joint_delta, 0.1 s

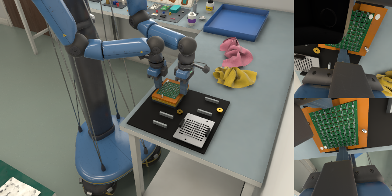R joints -53 10 82 4 -90 34, 325 138 52, -4 8 -100, 33 -94 -9, 0. L joints -1 -1 96 5 -93 -159, 439 190 52, 4 -8 -100, -33 94 -9, 0. Torso joints 784. Base. Camera 1072 -511 822, -60 46 -65, 64 77 -5

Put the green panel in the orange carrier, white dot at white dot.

R500499501498505501500 L501500496501498499501 B500500500
